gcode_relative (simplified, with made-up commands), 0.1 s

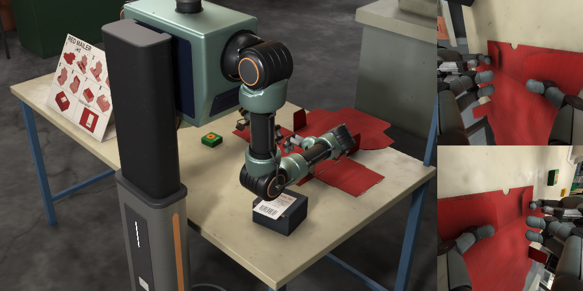R 404 -47 45, 0 75 -66, -1 66 75, 44, tips 0 -31 130, 12 30 130, -12 30 130. L 404 38 46, 0 -76 -65, -1 65 -76, 45, tips 0 32 130, 12 -30 130, -12 -30 131. Base. Camera -774 -1050 1048, 56 64 -52, 75 -66 -3

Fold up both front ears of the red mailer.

T1 G91 G1 X-1.5 Y-0.4 Z2.1 A-1.0 B0.0 C0.0 S44.5
T1 M100 (thumb) 0.0 1.2 -0.4
T2 G91 G1 X-1.8 Y-0.2 Z2.2 A1.0 B-0.2 C0.0 S45.4
